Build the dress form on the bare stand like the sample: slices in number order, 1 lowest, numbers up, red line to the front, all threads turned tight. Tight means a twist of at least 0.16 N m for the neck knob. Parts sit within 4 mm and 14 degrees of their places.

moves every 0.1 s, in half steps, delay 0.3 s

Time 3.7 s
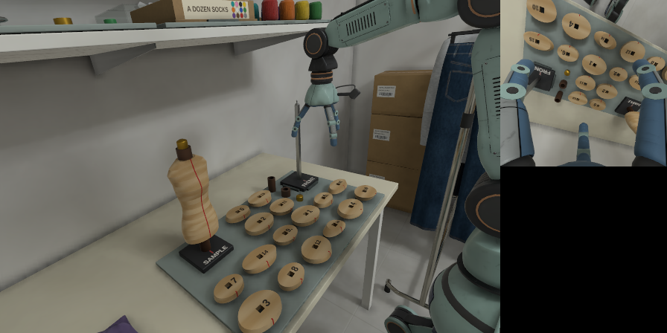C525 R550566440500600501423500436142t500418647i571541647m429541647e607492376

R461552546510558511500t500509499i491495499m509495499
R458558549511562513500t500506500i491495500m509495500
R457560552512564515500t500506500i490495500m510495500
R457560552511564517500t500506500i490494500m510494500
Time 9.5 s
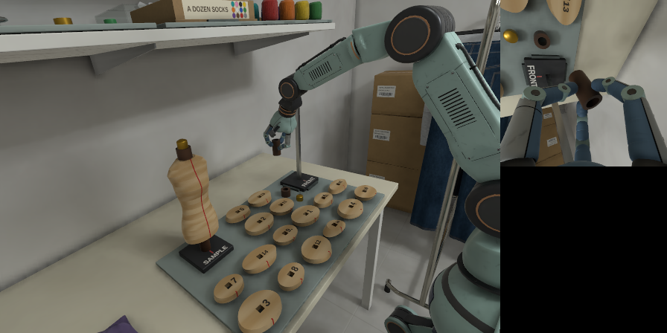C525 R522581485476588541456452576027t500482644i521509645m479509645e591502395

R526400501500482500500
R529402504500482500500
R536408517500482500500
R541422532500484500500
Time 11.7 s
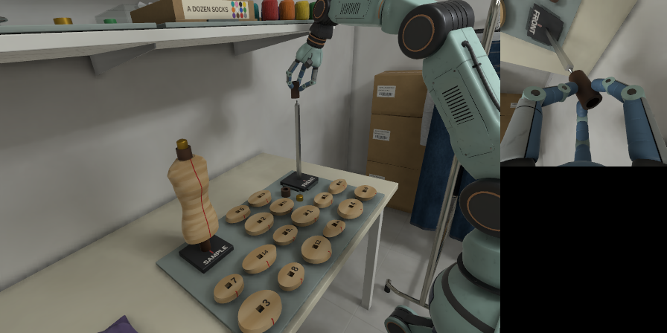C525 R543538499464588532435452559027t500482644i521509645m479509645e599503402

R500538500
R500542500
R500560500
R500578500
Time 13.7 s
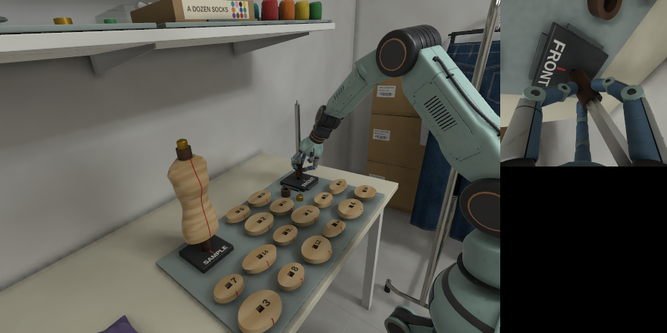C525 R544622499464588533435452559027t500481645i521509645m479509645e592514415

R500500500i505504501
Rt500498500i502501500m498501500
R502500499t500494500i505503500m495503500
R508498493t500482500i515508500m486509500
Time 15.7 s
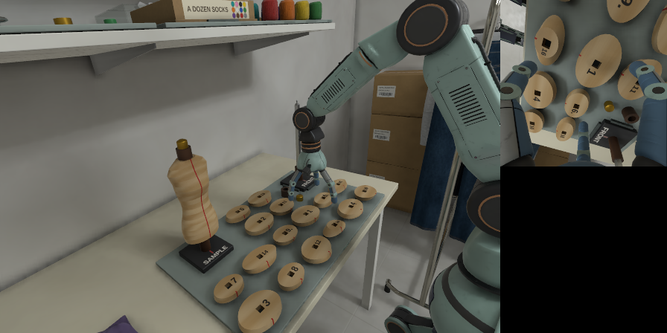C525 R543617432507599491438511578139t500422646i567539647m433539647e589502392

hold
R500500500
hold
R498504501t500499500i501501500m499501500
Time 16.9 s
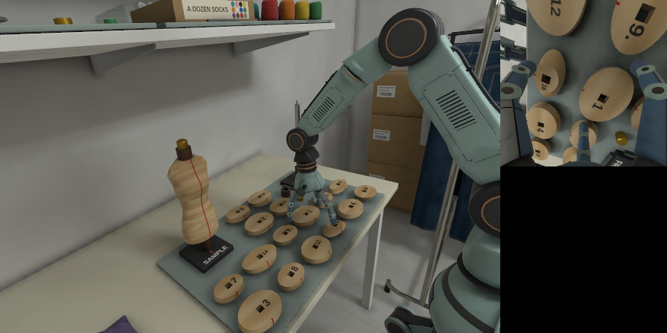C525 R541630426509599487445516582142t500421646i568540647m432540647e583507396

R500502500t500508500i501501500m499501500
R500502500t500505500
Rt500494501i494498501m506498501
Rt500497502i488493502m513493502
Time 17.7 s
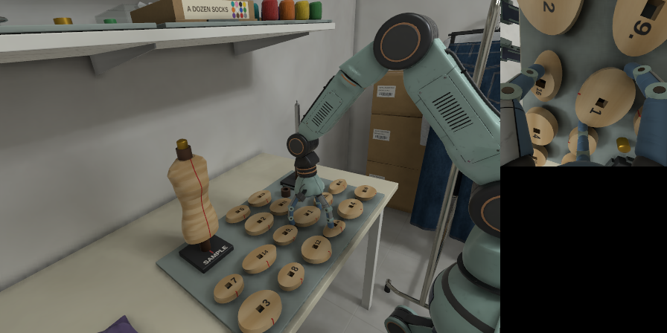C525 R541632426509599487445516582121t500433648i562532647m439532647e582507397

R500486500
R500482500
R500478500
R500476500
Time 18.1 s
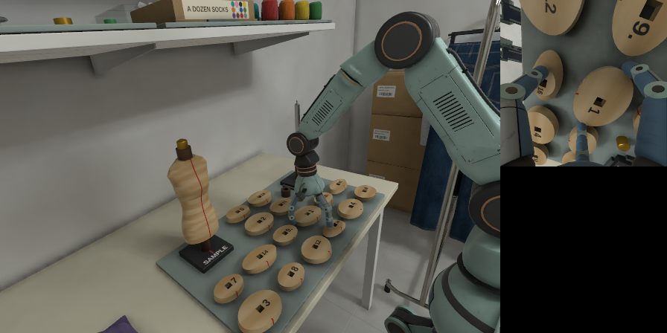C525 R541630426509599487445516582118t500437649i561531647m439531647e582507396

R500486500
R500496500
hold
hold
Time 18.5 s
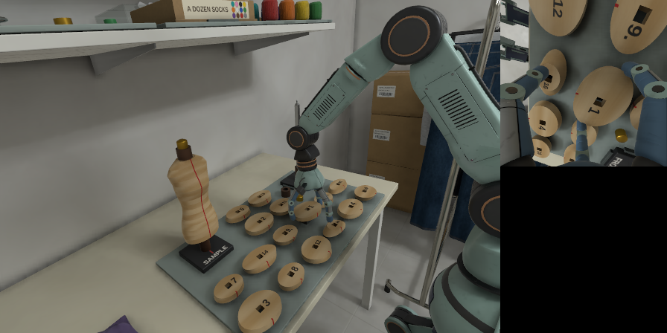C525 R541626426509599487445516582117t500437649i561531647m439531647e584505394

hold
R501478502
R500452506501500502500
R501430521506498504500
R501418538511498507500
R501414551512498509500
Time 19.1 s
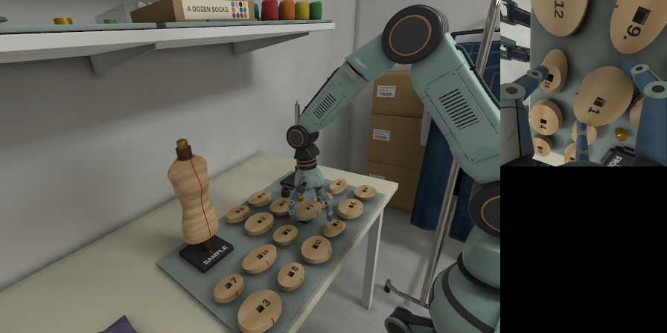C525 R541623426509599487445516582117t500437649i561530647m439531647e587503393

R501414557512498510500
R503414561514498510500
R504418558516498509500
R502416559517496511500
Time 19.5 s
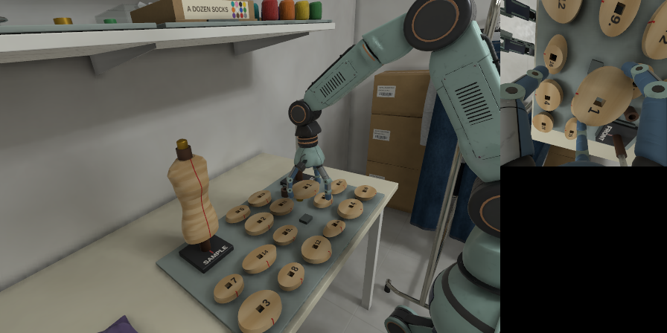C525 R541607434504600493443508582117t500437649i561530647m439531647e593499388

R503414561515496512500
R503414561514498510500
R502418559514498510500
R502418559515496512500
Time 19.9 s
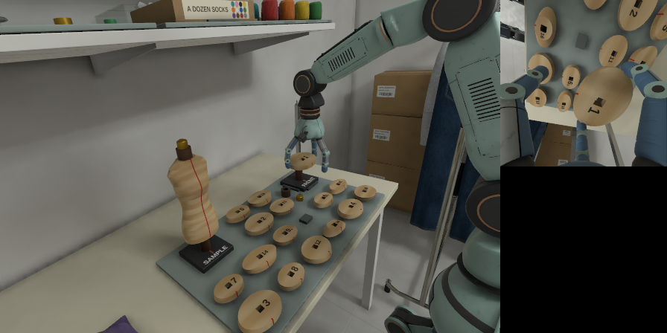C525 R542586449495600506441492580117t500437649i561530647m439531647e600495384

R504418558516496509500
R502416559516498509500
R502420559514498510500
R503426563514498510500
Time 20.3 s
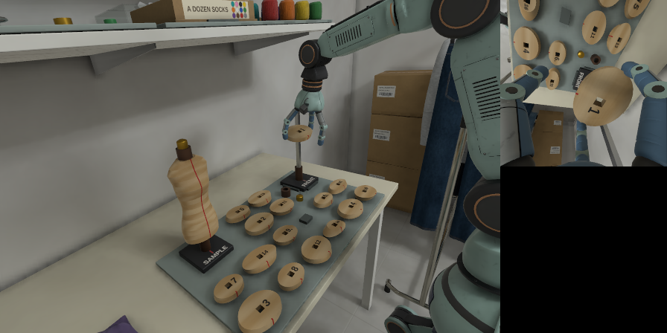C525 R542567462486598517441479577117t500437649i561530647m439531647e602495384

R503434569514498510500
R502456578512498509500
R502478584
R502496582505500502500
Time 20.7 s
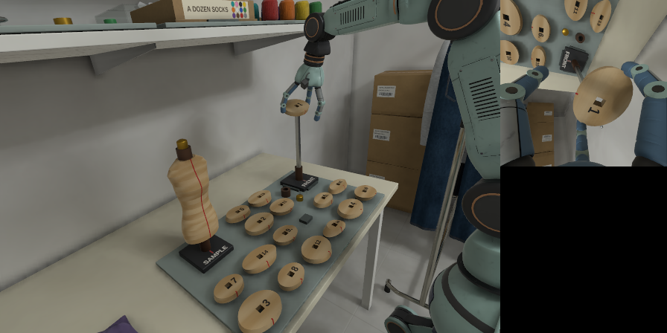C525 R543549476479594527441466574117t500437649i561530647m439530647e601496388

R502508570505500502500
R497518544503500503500
R493524522
R491522512
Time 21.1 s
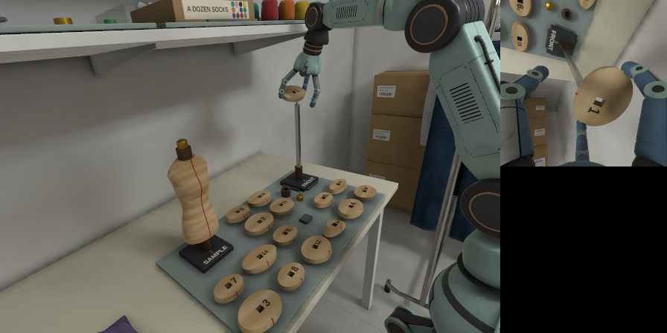C525 R543545494476592530442461571117t500437649i561530647m439530647e597503400

R494516506i486497501
R497510503
R503502497500500500500
R511490490497500497500
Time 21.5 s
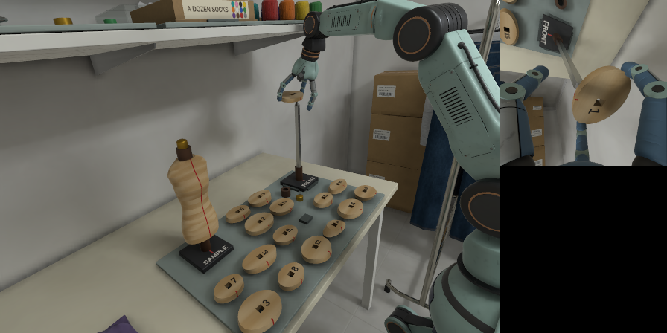C525 R542549499475592531442460571117t500437649i561530647m439530647e596505403

R519480483494500494500
R521484482491500493500
R517492483491500493500
R509498490
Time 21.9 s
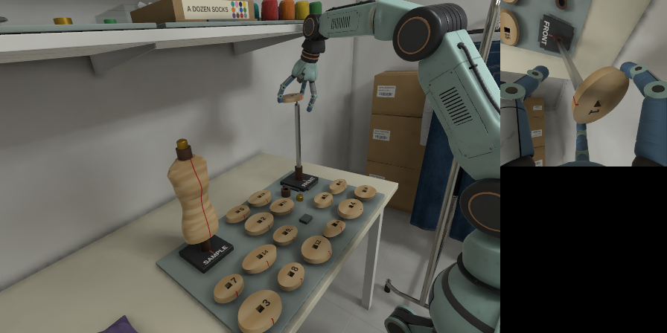C525 R543549498477593530441462572116t500437649i560529647m439530647e596504402

hold
hold
hold
R500500500
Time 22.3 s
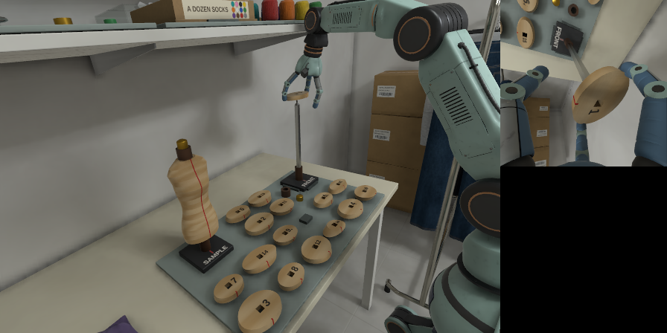C525 R546547495480595525440468573116t500437649i560529647m439530647e596504403

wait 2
R498508501500508500500
R496518499500512500500
R496526499500508500500
R500532500501504502500
R502536499
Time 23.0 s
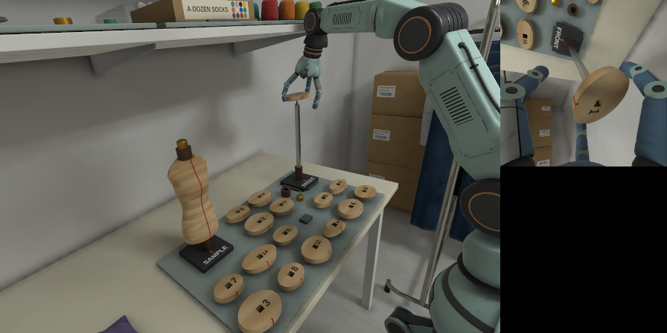C525 R546549495481595526443468576116t500437649i560529647m439530647e596504403

R500540500500500500500
R500556500
R500572500
R500586500
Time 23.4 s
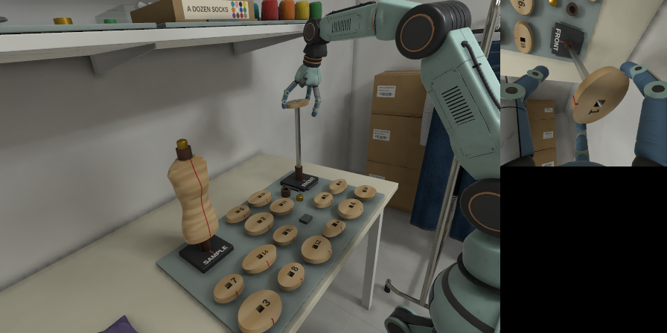C525 R546557495481595526445468577116t500437649i560529647m439530647e596503401

R500594500
R500596500
R500594500
R500596500
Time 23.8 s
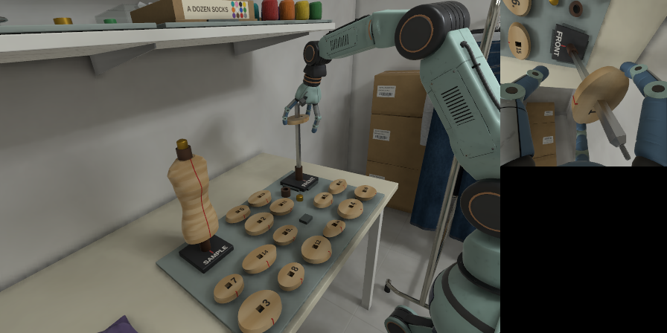C525 R546573495482595526445468577116t500437649i560529647m439530647e596504401

R499598498
R499596498
R500594500
R500582500
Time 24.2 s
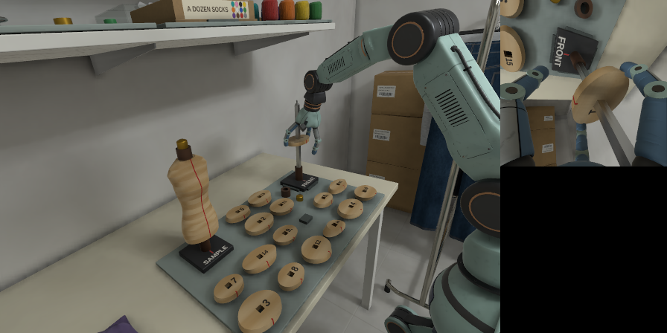C525 R546597495482595526445468577116t500437649i560529647m439530647e593507406

R500566500i488497502m513496502
R500548500t500496500i493500502m508499502
R502526499t500489499i502505501m499504501
R502512499t500486498i508509500m492508500
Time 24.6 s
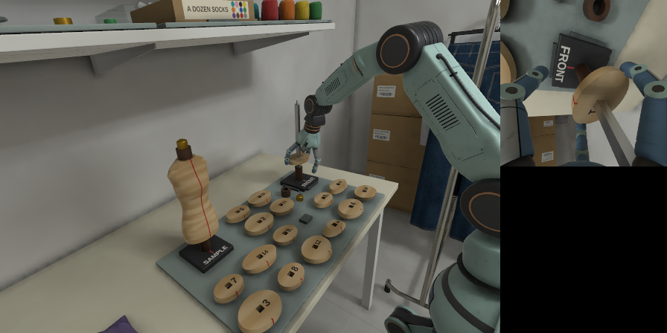C525 R546616495482595526445468577116t500437649i560529647m439530647e590513412

Rt500489498i509509499m492509499
Ri506507498
Ri501503499m499503499
hold
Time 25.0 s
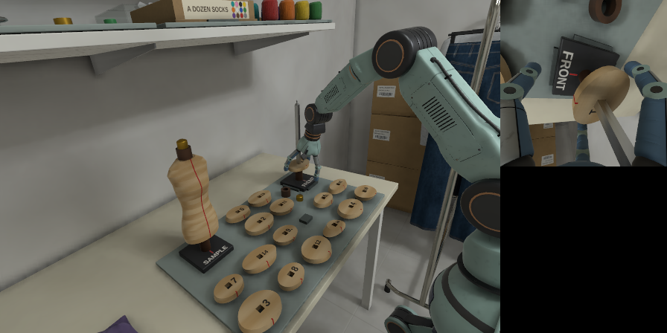C525 R546619495482595526445468577138t500423647i567537647m432537648e590514413

R504496494
R512490487501498497500
R528476471501492496500
R538464450502484493500t500506500i495497500m505497500
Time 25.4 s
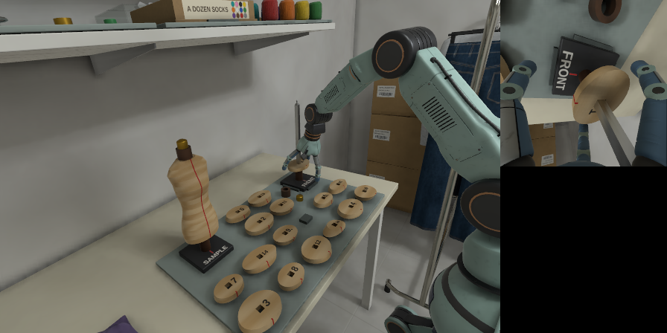C525 R546619495482595526445468577142t500421647i568540647m432540647e590513413

R522458431503470484500t500512500i490494500m510494500
R496464418502454476500t500511500i490494500m510494500
R464478422500446470500t500508500i490494500m510494500
R438492429499442468500t500505500i496498500m504498500
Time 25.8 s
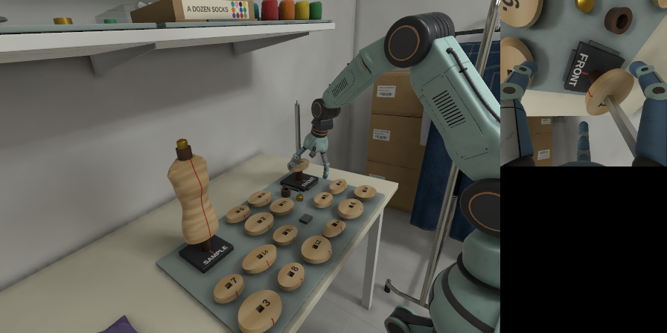C525 R552612484484595526433470568130t500427647i563537647m437537647e594505403

R425498433499440468500t500504500i497498500m504498500
R423500432499440468500t500495500i497498500m503498500
R423498434500440470500t500499500i491494500m509495500
R421500435500440470500t500501500i500499500m500499500
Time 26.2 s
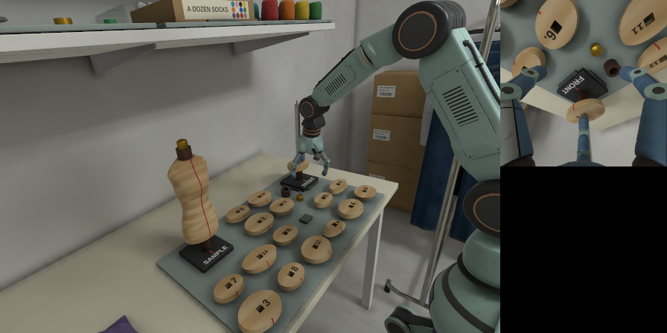C525 R543609469495597523408486537112t500436647i555532647m445532647e592503397

R421502435500442470500t500506500i497498500m503498500
R421506433497440469500t500504500i504502500m496502500
R423514434496440470500
R423526432496440470500
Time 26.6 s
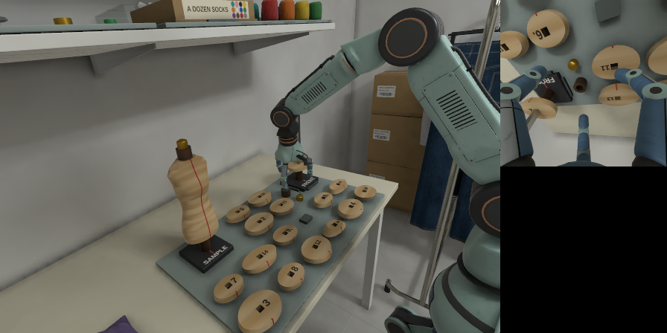C525 R524609453509597524402513487104t500437647i551529647m449529647e580507394

R429536438494446472500i501501500
R437542444491450474500
R454536459493462479500
R473524478496478489500
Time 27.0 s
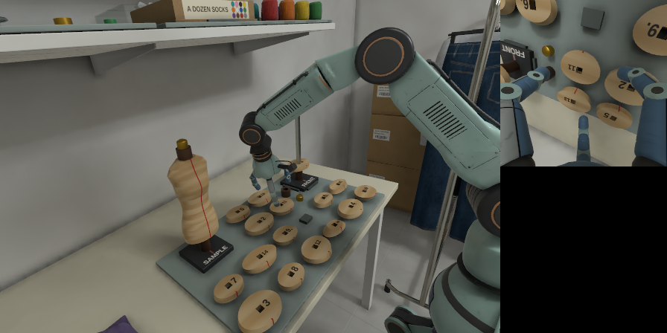C525 R507614439520594528422533446107t500439647i553530647m447531647e566516391

R488512491496490495500
R497504497
hold
hold
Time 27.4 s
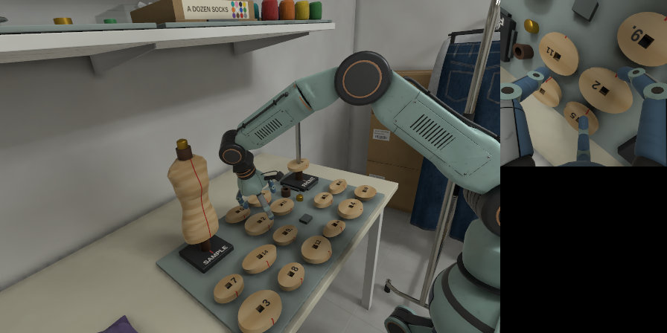C525 R500620433525593528439538430107t500439647i553530647m447531647e557523390

R500514500
R498530501
R498538501
R498538501
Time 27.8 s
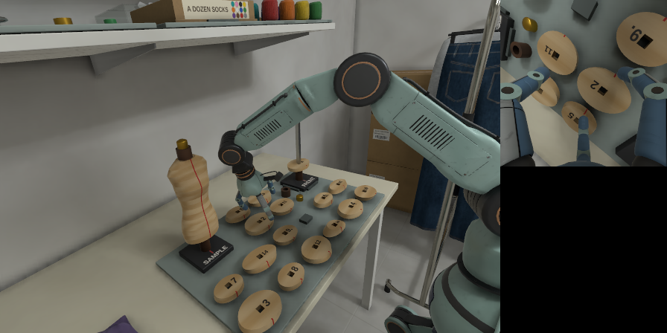C525 R500620433525593528439537430107t500439647i553530647m447531647e558523390

R500530500
R500522500t500506500i495498500m505498500
R500514500t500512500i490495500m510495500
R500506500i490494500m510494500
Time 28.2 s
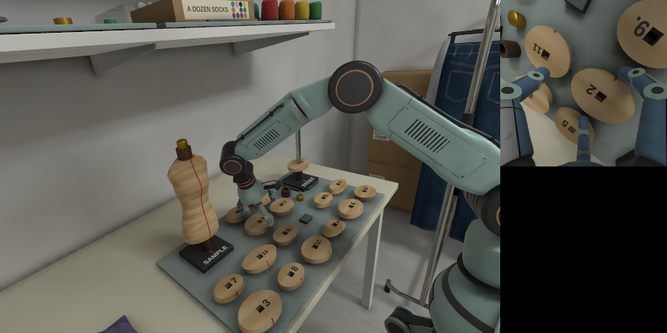C525 R500629433525593528439537430107t500439647i553530647m447531647e555527391

R500502500i491494500m504497500
R500502500t500503500i501501500m498502500
R500502500t500503500
Rt500495500i496499500m505499500
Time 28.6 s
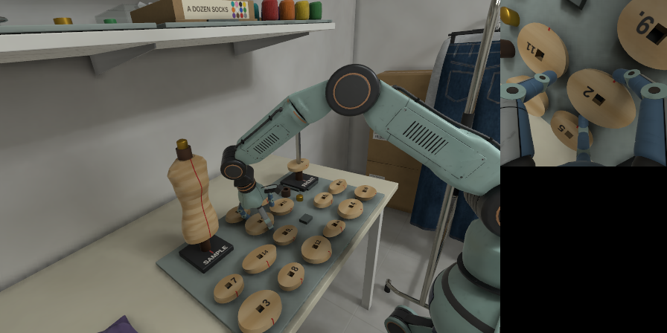C525 R500631433525593528439537430089t500450647i547526647m452526647e554527392

Rt500497499i490495499m511495499
R500498500t500502499i486493499m514492499
R500494500m513493499
R500492500
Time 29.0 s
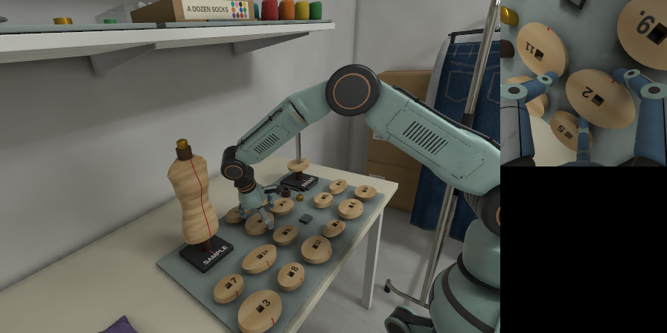C525 R500631433525593528439537430090t500448647i547525647m452527647e554528392

R500488500
R500482500
R500476500
R500476500
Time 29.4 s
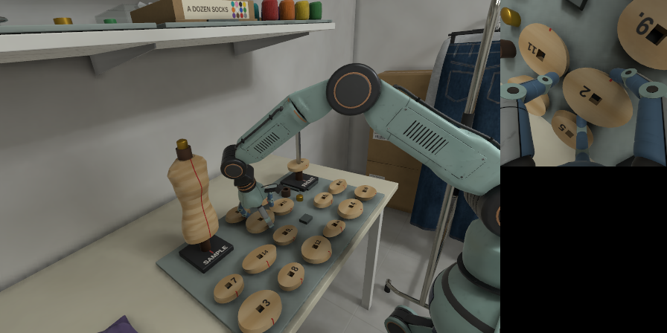C525 R500629433525593528439537430085t500453646i546522647m452523646e555527391

R500486500
hold
hold
hold
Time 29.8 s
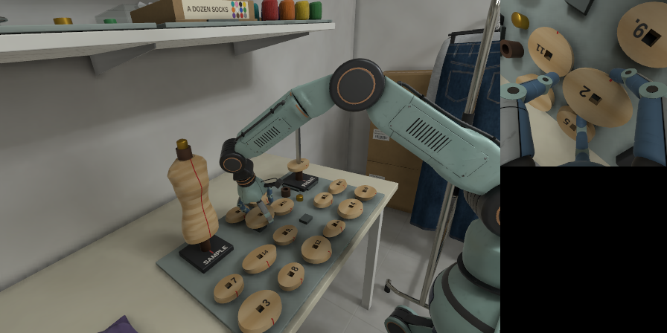C525 R500625433525593528439537430085t500453646i546522647m452523646e556525391

hold
R510482503
R526468508
R558478520
R587492530
R603498533
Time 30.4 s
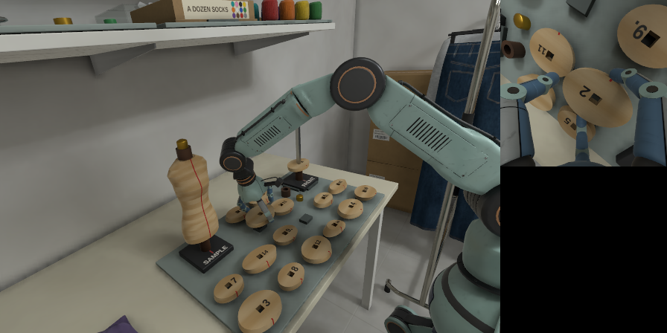C525 R502622434525593528439537430085t500453646i546522647m452523646e559522391

R603498533
R601498534
R603500533498502501500
R603500533
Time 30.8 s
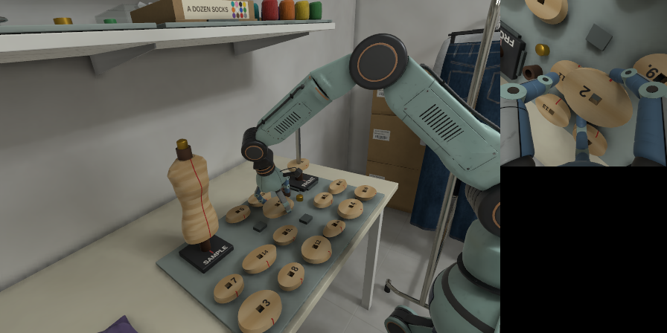C525 R521621440525593528439537430085t500453646i546522647m452523646e571512392

R603498533
R603498533499502498500
R604500535
R604500535
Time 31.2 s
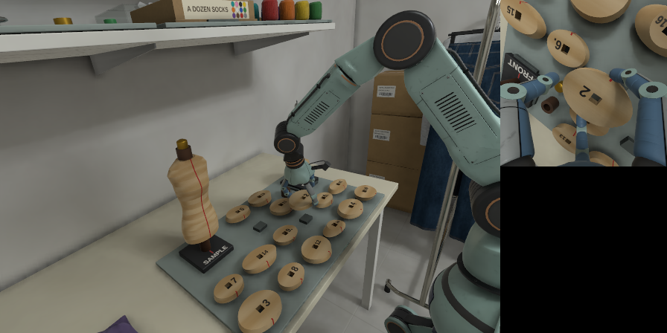C525 R544621447524593527438536430085t500453646i546522647m452523646e584505393

R603498533
R603498531
R603500533499502498500
R604500535497502499500
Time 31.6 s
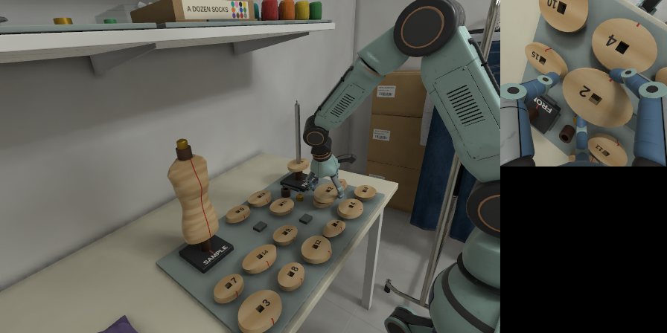C525 R567621454524593526438536431085t500453646i546522647m452523646e593500393

R599502533
R576514524
R551528518
R522530509
